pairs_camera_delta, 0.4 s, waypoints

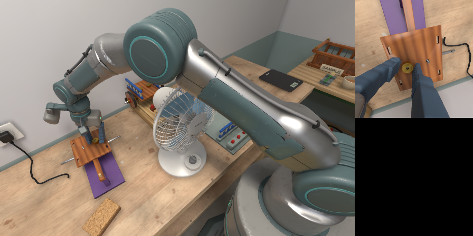R -351 88 713, -10 72 69, -99 0 -14, 32. Base. Camera 658, -4 -71 -70

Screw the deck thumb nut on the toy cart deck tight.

position x=+6 y=+7 z=-9 rotation rx=-2.8 ry=-37.3 rz=-36.3 | base forward=+0 left=+0 turn_left=+0.0
